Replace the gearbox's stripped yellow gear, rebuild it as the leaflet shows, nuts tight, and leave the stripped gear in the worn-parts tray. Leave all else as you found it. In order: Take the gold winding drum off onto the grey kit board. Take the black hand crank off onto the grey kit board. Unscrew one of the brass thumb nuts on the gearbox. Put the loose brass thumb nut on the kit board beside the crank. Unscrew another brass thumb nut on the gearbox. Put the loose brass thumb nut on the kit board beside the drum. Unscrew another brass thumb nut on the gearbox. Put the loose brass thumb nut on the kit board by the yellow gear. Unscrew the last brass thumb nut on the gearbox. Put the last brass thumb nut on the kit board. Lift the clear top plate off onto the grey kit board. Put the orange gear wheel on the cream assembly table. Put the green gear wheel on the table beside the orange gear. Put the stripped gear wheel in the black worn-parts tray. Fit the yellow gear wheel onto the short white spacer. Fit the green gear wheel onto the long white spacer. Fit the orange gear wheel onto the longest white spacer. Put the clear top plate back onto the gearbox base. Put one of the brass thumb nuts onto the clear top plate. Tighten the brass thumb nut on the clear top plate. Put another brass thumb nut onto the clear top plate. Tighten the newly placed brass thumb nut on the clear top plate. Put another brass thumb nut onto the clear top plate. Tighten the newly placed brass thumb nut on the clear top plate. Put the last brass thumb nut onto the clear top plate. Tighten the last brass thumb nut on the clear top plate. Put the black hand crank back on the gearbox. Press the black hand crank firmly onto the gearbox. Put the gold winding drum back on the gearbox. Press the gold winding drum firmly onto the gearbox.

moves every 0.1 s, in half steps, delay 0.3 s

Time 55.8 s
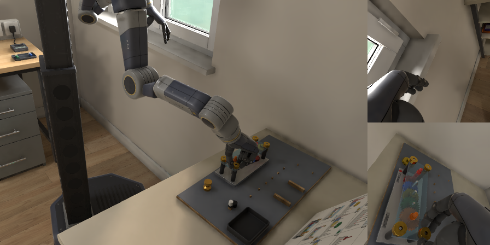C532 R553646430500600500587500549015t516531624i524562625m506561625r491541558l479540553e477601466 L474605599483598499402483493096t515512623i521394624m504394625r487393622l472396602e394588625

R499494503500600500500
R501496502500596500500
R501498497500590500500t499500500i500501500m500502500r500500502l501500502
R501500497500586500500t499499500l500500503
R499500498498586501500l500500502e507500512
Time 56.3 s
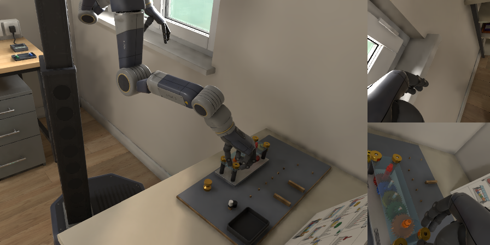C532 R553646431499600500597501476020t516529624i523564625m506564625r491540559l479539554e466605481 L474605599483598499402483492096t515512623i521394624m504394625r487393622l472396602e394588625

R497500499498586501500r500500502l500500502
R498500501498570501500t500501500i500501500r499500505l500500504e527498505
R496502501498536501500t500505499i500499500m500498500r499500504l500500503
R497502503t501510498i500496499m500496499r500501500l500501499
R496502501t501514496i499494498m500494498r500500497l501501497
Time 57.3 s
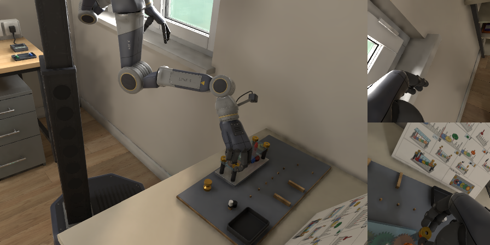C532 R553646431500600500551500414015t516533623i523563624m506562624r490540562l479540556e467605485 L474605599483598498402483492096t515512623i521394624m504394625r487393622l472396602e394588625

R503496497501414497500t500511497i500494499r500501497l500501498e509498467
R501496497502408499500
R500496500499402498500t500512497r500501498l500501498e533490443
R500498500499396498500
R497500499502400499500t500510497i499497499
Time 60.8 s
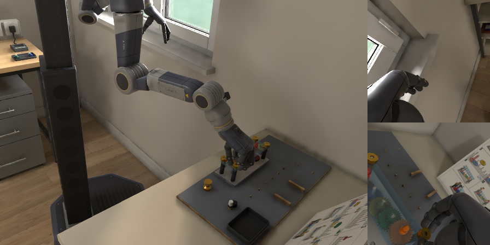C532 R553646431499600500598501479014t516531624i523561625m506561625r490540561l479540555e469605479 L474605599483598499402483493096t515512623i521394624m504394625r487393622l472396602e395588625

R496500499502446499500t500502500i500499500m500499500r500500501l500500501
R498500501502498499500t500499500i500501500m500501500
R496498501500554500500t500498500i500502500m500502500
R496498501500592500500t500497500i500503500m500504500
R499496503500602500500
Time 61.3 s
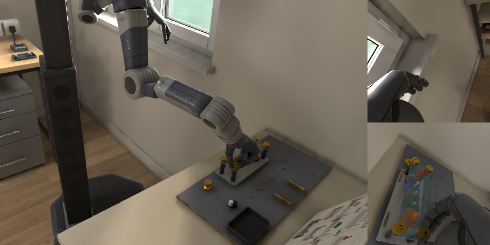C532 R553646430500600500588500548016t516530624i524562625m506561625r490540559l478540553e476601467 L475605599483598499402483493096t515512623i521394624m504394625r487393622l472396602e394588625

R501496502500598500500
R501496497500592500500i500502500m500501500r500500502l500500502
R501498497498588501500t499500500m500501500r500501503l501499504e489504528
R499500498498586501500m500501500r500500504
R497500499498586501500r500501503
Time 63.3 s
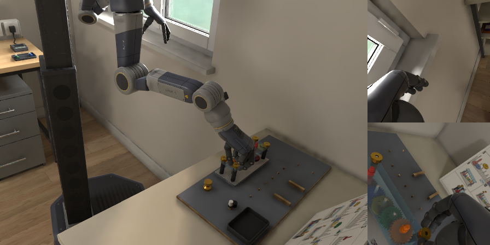C532 R553646431499600499599501485014t516532624i524562625m506561625r490541558l479540552e469605478 L474605599483598499402483493096t515512623i521394624m504394625r487393622l472396602e395588625

R498500501502460499500t500499500i499500500m500499500r500500501l500500501
R499500503502514499500t500498500i500502500m500502500r501499501l500499501
R499498503500568500500t500498500i500503500m500503500
R498496501501596502500
R499494503500602500500i500501500
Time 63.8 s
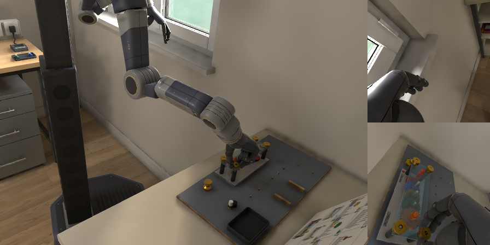C532 R553646430500600500588500547016t517531624i523563625m506561625r490541557l478541552e476602468 L474605599483598499402483493096t515512623i521394624m504394625r487393622l472396602e395588625

R501496502499598498500
R501496497499592498500
R501496496500586500500e494500524
R499500498498584501500
R499504503498584501500
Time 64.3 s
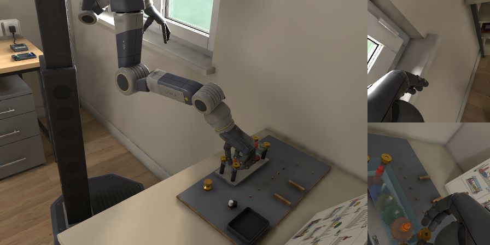C532 R553645431500600501593501462020t516529624i524565625m506564625r491541558l478540553e466605483 L474605599483598499402483492096t515512623i521394624m504394625r487393622l472396602e395588625

R496504501498576501500t500501500
R496500501498546501500
Rt499499500m500501500r500499502l501499502
R497500499500502500500i500501500m500502500l501499504
Rr499501505l500499503
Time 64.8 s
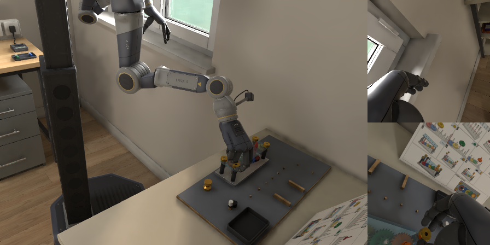C532 R553646431500600500543500410020t516529624i524565625m506564625r491541558l478540553e469605484 L474605599483598499402483493096t515512623i521394624m504394625r487393622l472396602e394588625

Rt499503501i500497501m500497501r499500507l500500505
R500500500t500503500i500499500m500499500r499500505
Rt500508498i500497499m500496499r500500501l501500501
R498498501500498500500t500502500i500499500m500499500r500500501l500500501
R497498499500490500500t500507498i500497499m500497499r500500499l500500499
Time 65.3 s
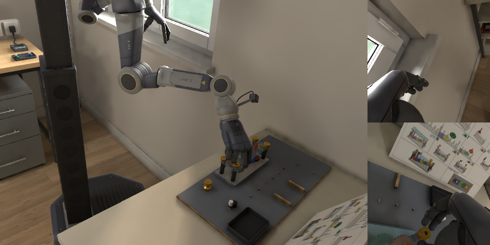C532 R553646431500600500540500409020t515529624i524564625m506564625r490540564l478539558e469605484 L474605599483598499402483493096t515512623i521394624m504394625r487393622l472396602e394588625

R499496496500460500500t501511497i499494499m500495498r500500497l500501498
R501496496500430500500t501514496i499493498m500494498r500500497
R501494496500418500500t501513496r500500497l501501497
R501494496499416498500r500500497e496500489
R503494497501416497500l501501498e504500471
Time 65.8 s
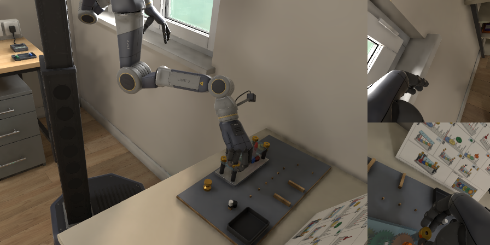C532 R553646431499600500559501419015t516532624i524562625m506562624r490540563l478540557e466605485 L474605599483598499402483493096t515512623i521394624m504394625r487393622l472396602e394588625

R502494499501412497500r500500497l500500498e514496457
R500496500499404498500l500500498
R499496498499398498500t500513496i499495499r500501497l500500498
R499498498502394499500t500512497i499496499m500497499
R498498501502424499500t500505498i500498499m500499499r500500499
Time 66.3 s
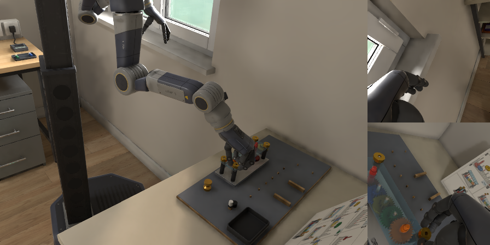C532 R553646431499600500599501488014t516532624i524561625m506561625r490540559l479541554e469604477 L474605599483598499402483493096t515512623i521394624m504394625r487393622l472396602e395588625

R498500501t500499500i500500499m500501500r500499502l500500501
R498500501500526500500t500498500i500501500m500502500
R498496501500576500500t500497500i500503500m500503500
R499494503500600500500
R501496502500602500500t500499500
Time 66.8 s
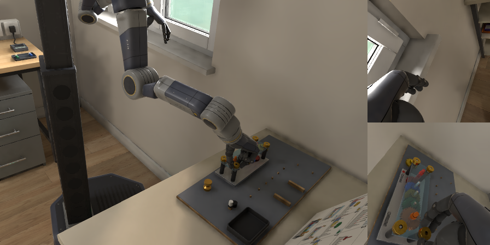C532 R553646430500600499589501546017t516530624i524562625m506562624r490540558l478541553e474602468 L474605599483598499402483492096t515512623i521394624m504394625r487393622l472396602e394588625

R500496500499596498500m500501500r500500502l500500501
R501496497499590498500t499499500l500500502e484504538
R501498496500586500500i500501501m500501501
R497500499500584500500m500501501r500500502l500500502
R496504501498586501500r500500502
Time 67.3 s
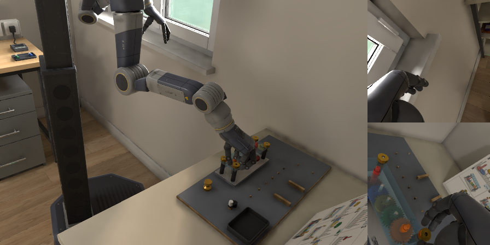C532 R553645431499600500591501459022t516528624i524565625m506565624r490540560l478541554e466605483 L474605599483598499402483493096t515512623i521394624m504394625r487393622l472396602e394588625

R497504503498570501500r500500502l500500502e527498503
R498500501498536501500r500500502
Rr500500502l500500502
Rr500500502l501499503
hold
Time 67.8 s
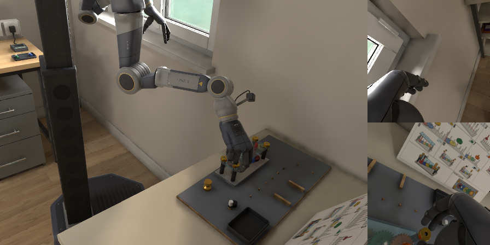C532 R553646431500600500542500409024t515527624i524566626m506566625r490540563l478541557e469605484 L474605599483598499402483493096t515512623i521394624m504394625r487393622l472396602e394588625

Ri500499500m500499500l501499501
R498500501t500505499i499496499m500497499r500501500
Rt500502500i500497500m500497500r500501501
R498500501500498500500t500502500i500498500m500499500
R498498501500482500500t500506499i500497499m500497499r500500499l500500498
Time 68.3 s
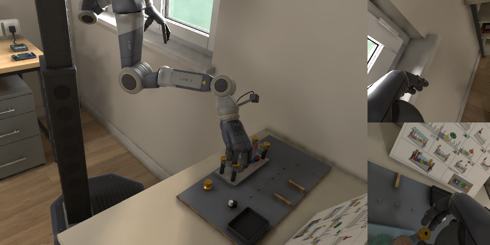C532 R553646431500600500540500409022t515528624i524565625m506565625r490540565l479539560e469605484 L474605599483598499402483493096t515512623i521394624m504394625r487393622l472396602e394588625

R497496499502450499500t501512497i499493498m500494498r500500497
R499494496502426499500t501513497l500500497
R501492496499418498500i499493498m500494498r500500497
R501492497499416498500t500512496i499493498m500494498r500500497l501501498e499500485
R501492497499414498500l501501498e507498468
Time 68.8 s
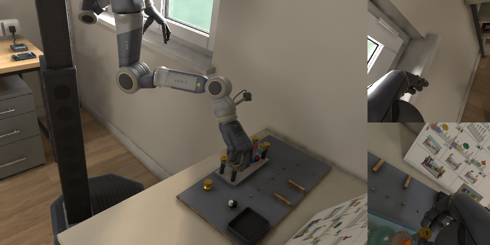C532 R553646431499600501569502427015t516532624i524562625m506562625r491540564l479539557e466605485 L474605599483598499402483493096t515512623i521394624m504394625r487393622l472396602e394588625

R501494497499408498500r499500497l501501498e517494453
R500494500499402498500t499512497i499495499m500495498l500500498
R497494499501398497500r500500497l500500498
R497494499502402499500
R498496501500438500500t499510497m500496498r500501498l500501498
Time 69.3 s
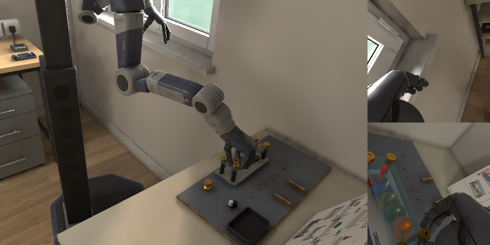C532 R553646431499600499600501504014t516532624i524561625m506561625r490540560l479540554e470604476 L474605599483598499402483493096t515512623i521394624m504394625r487393622l472396602e394588625

R498498501500478500500t499507498i499496499m500497499
Rt499505498i499497499m500498499
Rt498503499i500498500m500499500r500501500
Ri500499499r500501501l500499502
Rr500500502
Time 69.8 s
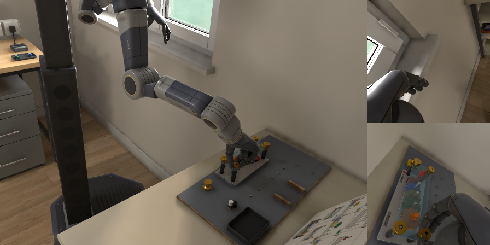C532 R553646431500600499587501550015t516531624i524561626m506562625r490541557l479541552e476601466 L474605599483598499402483492096t515512623i521394624m504394625r487393622l472396602e394588625

Rt499503499m500499499
R498500501t500501500i500499501r500500499l500501499
R498502501500508500500t500499500i500500501m500501500
R498500501500548500500t500498500i500502500m500502500
R498498501500588500500t500497500i500504500m500504501
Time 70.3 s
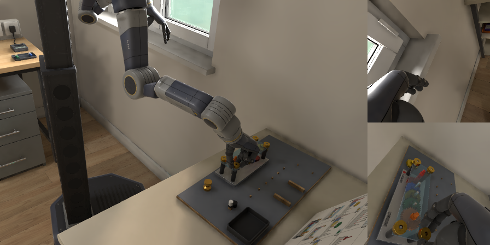C532 R553646431499600499587501549016t515531624i524562625m506562625r490541559l478541553e476601466 L474605599483598499402483493096t515512623i521394624m504394625r487393622l472396602e394588625

R498496501500600500500t500497500
R501494502499600498500t500499500i500504500m500503500r500500502l500499501
R501496502499594498500i500502500r500498503l501499503e475508549
R499498498499586498500i500500499m500500499r500499506l500500503
R499500496498584501500l500500503
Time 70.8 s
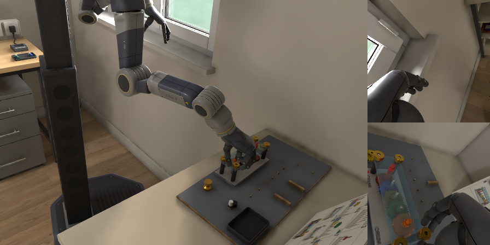C532 R553645431499600500598501478024t515527624i524566626m506566626r490542558l478541552e467605480 L474605599483598499402483493096t515512623i521394624m504394625r487393622l472396602e394588625

R499500496498586501500r500500504l500500503
R499500498500584500500t500501500i500499500m500499500r500500503l501498504e529496502
R498502501500560500500t500504500i500496500m500496500
R498504505t500501500
Rt500503499i499499500m500499500
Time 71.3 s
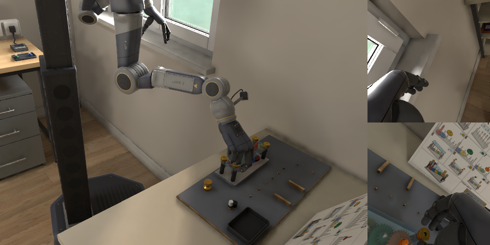C532 R553645430500600501550500414024t515527624i524566625m506566625r490540565l478540558e468605484 L474605599483598499402483493096t515512623i521394624m504394625r487393622l472396602e394588625

R496500501501498502500t500507498i499499499m500499499r500500498l500500499
R497498499500474500500t501514497i499495499m500495498r500500497l500500497
R499496498500440500500t501513497l501500497
R501494496500420500500t501511497r500500497
R501494496500416500500t500512496i499494498r500500497l501501498e491500488
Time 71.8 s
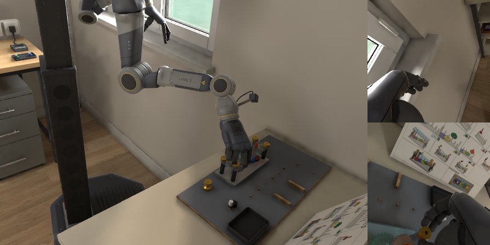C532 R553646431500600500548501412016t515532624i523563625m506562624r490540564l479539558e468605485 L474605599483598499402483492096t515512623i521394624m504394625r487393622l472396602e394588625

R501494497499416498500l500500498
R502496499501412497500r500500497l500500498e510498462
R500496500502404499500m500495498l500500498
R499498498500398500500t502512496r499501497l500501498
R498498501501392497500e542478423
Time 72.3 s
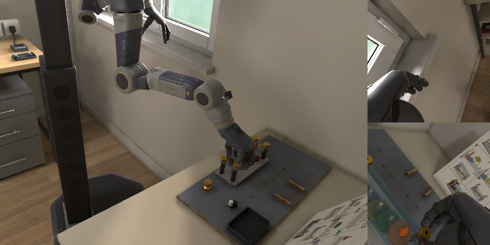C532 R553645431499600500596501473014t514532624i523562625m506562625r491540560l479539554e467605481 L474605599483598499402483493096t515512623i521394624m504394625r487393622l472396602e394588625

R497498499501412497500
R497500499502456499500r500501499l500501499
hold
R499498503500498500500
Rr500501499l500501499
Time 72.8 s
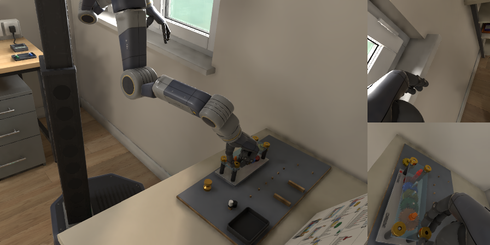C532 R553645430500600499587501549014t515533623i523562625m506562625r490541557l479540552e475601465 L474605599483598499402483493096t515512623i521394624m504394625r487393622l472396602e394588625

hold
R498500501
R498494501t502514496i499494498m500495498r500501499
R498484501
R493474494500508500500t502515496i499493498m500494498
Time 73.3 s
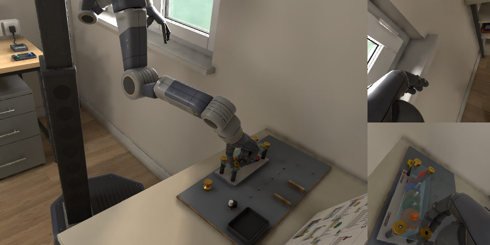C532 R553645431500600499587501550014t515533623i523562625m506562625r490542556l478542551e475601465 L474605599483598499402483493096t515512623i521394624m504394625r487393622l472396602e394588625

R482468481500524500500
R465474464500540500500
R450486444500550500500
R439496431500554500500
R436500425500558500500
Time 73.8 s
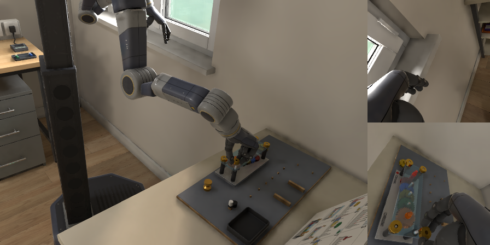C532 R549640426499600499594501534014t516534624i524563625m506562625r490543556l478542551e473602467 L474605599483598499402483492096t515512623i521394624m504394625r487393622l472396602e394588625

R440514430500562500500
R448536438500562500500
R460558455500558500500
R479576478498554501500
R493580494498546501500
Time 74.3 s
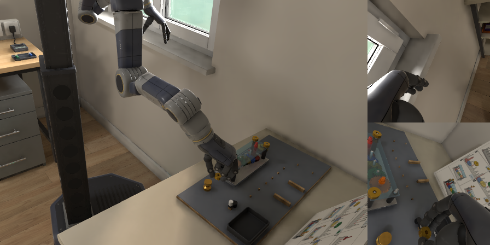C532 R533643407500600500598500478014t516534624i524563625m506562625r490543556l478542551e468604474 L474605599483598499402483493096t515512623i521394624m504394625r487393622l472396602e394588625

R498564501498534501500
R499544503498520501500
R501526502499508498500
R500512500499502498500
hold
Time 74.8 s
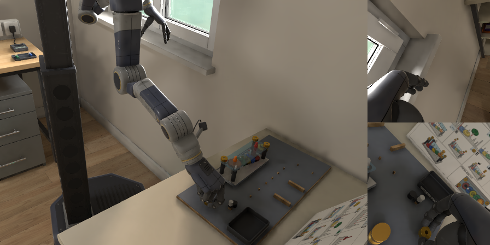C532 R530661404499600500582501443014t516534624i524563625m506562625r490543556l478542551e465605480 L474605599483598499402483493096t515512623i521394624m504394625r487393622l472396602e394588625

hold
Rt501511496i499494498
Rt500504499i500498499m500498499
Rt500499500i500501500m500501500
R498500501t500498500i500502500m500502500
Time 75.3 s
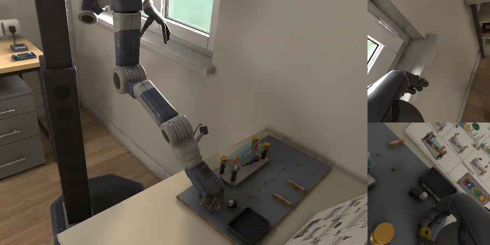C532 R531662404500600500582500443014t516533624i524563625m506562625r490543556l478542551e465605481 L474605599483598499402483493096t515512623i521394624m504394625r487393622l472396602e394588625

Rt500497500i500503500m500503500
Rt500497500i500503500m500503500
hold
Rt500498500i500501500r500499502l500499501
Rt500498500
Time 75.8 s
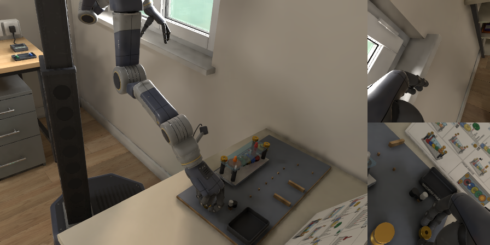C532 R531663405500600500582500443021t515529624i524566625m506566625r490543556l478542551e465605481 L474605599483598499402483493096t515512623i521394624m504394625r487393622l472396602e394588625

R497486499
R497468499500502500500r500500501l500500501
R498448501500520500500m500501500r500499504l500500503
R499436504500540500500t500499500l501499503
R506430517501554502500l501497504
R512432532501560502500r500500502l501498503
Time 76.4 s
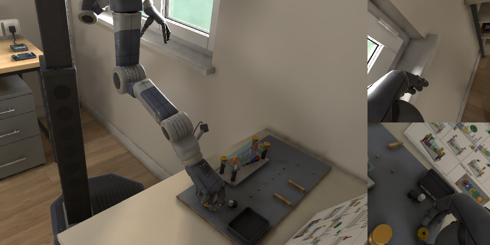C532 R531658404500600500580500440024t515528624i524567625m506566625r490542558l478541552e464605482 L474605599483598499402483493096t515512623i521394624m504394625r487393622l472396602e394588625

R518448549500564500500r500500502l501499503
R525466563500570500500
R528482571500572500500r500500502l500500502
R529492573500572500500r500500502
R529500574500570500500e548494468
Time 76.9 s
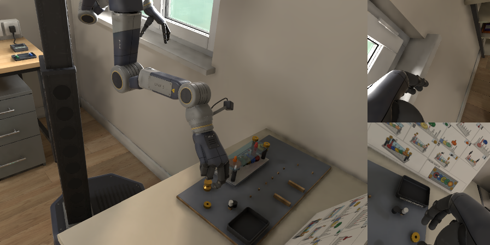C532 R534641413500600500537501407025t515527624i524567625m506567625r490541563l479539557e463605484 L474605599483598499402483493096t515512623i521394624m504394625r487393622l472396602e394588625

R529500574501566502500r500500502l500501501
R523502562503560501500r500499501
R519504551503552501500
R512508532503536501500
R505510513503516501500
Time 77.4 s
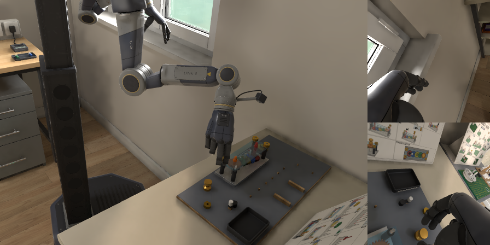C532 R542640433501600499472500404025t515527624i524567625m506567625r490541566l478539559e476604478 L474605599483598499402483493096t515512623i521394624m504394625r487393622l472396602e394588625

R499508503503506501500
hold
hold
hold
R499510498498498501500t500501500m500499500
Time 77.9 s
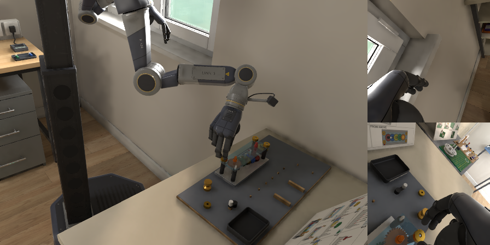C532 R545642439500600500451500413025t515527624i524567625m506567625r490540566l478539560e482602477 L474605599483598499402483493096t515512623i521394624m504394625r487393622l472396602e394588625

R499520498498496501500t501507499i499498500m500497499r500500499l500500499
R498520501t500502500i499500500m500499500r499500500l501500500
R497514499t501507498i499497499m500496499r500501498l501500498
R497508499t499502501i500497501m500496501r500500501l500500501
Rt500497501i501497501r500500501
